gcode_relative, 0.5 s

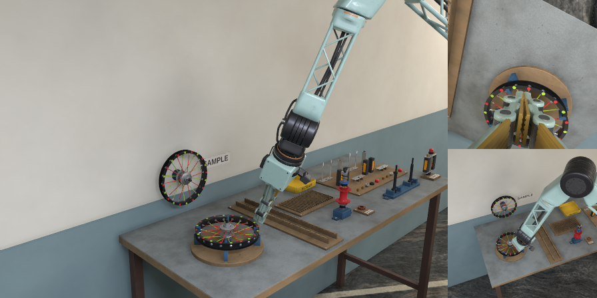R 850 28 143, 31 -29 -91, 40 91 -15, 0. Base. Camera 802 1319 733, 12 -95 -28, -99 -12 0

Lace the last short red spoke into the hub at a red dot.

G91 G1 X23.1 Y-12.2 Z83.6 A4.5 B4.0 C0.8 S69.1
